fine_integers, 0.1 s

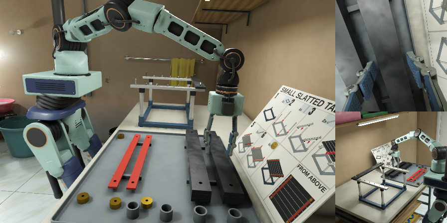R 632 -272 65, 0 0 -100, 100 -1 0, 58. Base. Camera 474 -890 362, -2 96 -28, 100 4 5
63225,-27165,6527,22325,22098,14,5837,0,0,0

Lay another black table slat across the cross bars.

63225,-27165,6527,22325,22098,18,3534,-1,-19,0
